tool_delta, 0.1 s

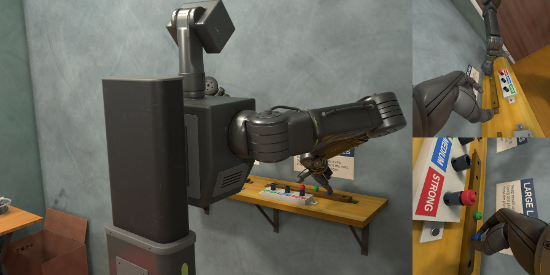R 383 475 1419, 58 81 7, -11 0 99, 5, tips 13 26 104, 13 52 105, 5 37 65, -8 34 51, -17 33 46. L 113 305 1527, 14 99 -5, -94 14 31, 25, tips 13 -13 104, 13 -65 106, 5 -36 63, -8 -33 55, -18 -33 50. Camera 504, -1 20 98, 100 3 0

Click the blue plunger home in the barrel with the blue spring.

R499500498500500500495t501513496i502488496m500499502r500500500l500500500 L500500500500500500500t500500500i500500500m500500500r500500500l500500500
